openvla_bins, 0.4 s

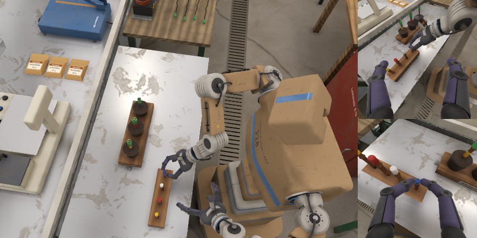R -59 223 1295, -71 48 50, -29 -86 42, 11, tips 0 -14 146, 0 14 147. L 66 279 1103, -42 -33 85, 87 -42 27, 126, tips 0 75 146, 0 -74 147. Base. Camera 1387, 4 -47 -88

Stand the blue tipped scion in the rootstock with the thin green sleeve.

128 129 128 128 128 128 0 128 133 126 128 120 125 128 128 128 128 128 128 255 128 128 128 128 128 128 128 128 128
